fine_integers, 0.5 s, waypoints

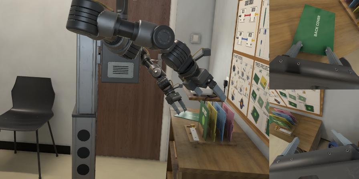R 342 -524 316, 71 25 -66, 38 -92 7, 110. L 469 288 24, 51 -44 -74, -65 -76 0, 84. Base. Camera -36 -1546 544, 11 97 -21, 99 -10 5
34247,-52383,31558,-27152,-5828,-12368,11000,46879,28805,2384,25423,-9462,9940,8404,0,0,0

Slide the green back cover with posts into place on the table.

34269,-52408,31541,-27152,-5826,-12368,11000,43558,25845,2479,27607,-4903,10987,7000,2,1,3
